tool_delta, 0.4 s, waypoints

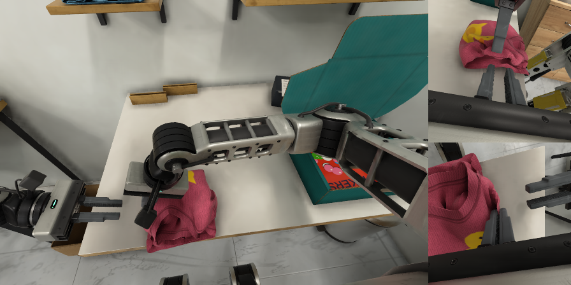R -152 410 166, -43 90 -5, -89 -44 -11, 2. L -222 412 148, 93 35 11, 12 0 -99, 18. Base. Head -8 50. Camera 1248, 0 77 64, 100 0 0

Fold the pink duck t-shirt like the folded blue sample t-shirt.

R499499506505501500498 L501500494499496505500 B500500500
